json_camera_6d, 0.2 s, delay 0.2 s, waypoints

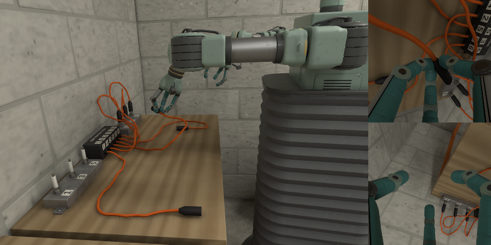R 155 -233 1320, -47 73 50, -36 36 -86, 70, tips 0 -43 147, 37 22 147, -37 21 147. L -89 -47 981, -36 86 36, -77 -6 -64, 6, tips 0 23 144, 4 3 146, -4 0 147. Base. Camera 425, -4 -94 -34
{"right": {"position": [0.155, -0.233, 1.320], "rotation": [0.807, 0.583, -0.099, -0.365, 0.359, -0.859], "gripper": 0.070, "thumb": [0.000, -0.043, 0.147], "index": [0.037, 0.022, 0.147], "middle": [-0.037, 0.021, 0.147]}, "left": {"position": [-0.089, -0.047, 0.981], "rotation": [0.528, 0.508, -0.681, -0.767, -0.058, -0.639], "gripper": 0.006, "thumb": [0.000, 0.023, 0.144], "index": [0.004, 0.003, 0.146], "middle": [-0.004, 0.000, 0.147]}, "base": [0.000, 0.000, 0.000]}

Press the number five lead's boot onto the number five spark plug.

{"right": {"position": [0.155, -0.233, 1.320], "rotation": [0.800, 0.594, -0.091, -0.362, 0.356, -0.862], "gripper": 0.070, "thumb": [0.000, -0.043, 0.147], "index": [0.037, 0.022, 0.147], "middle": [-0.037, 0.021, 0.147]}, "left": {"position": [-0.139, -0.028, 0.903], "rotation": [-0.227, 0.228, -0.947, -0.705, -0.709, -0.002], "gripper": 0.044, "thumb": [0.000, -0.006, 0.127], "index": [-0.037, 0.021, 0.101], "middle": [0.037, 0.021, 0.100]}, "base": [0.000, 0.000, -0.001]}
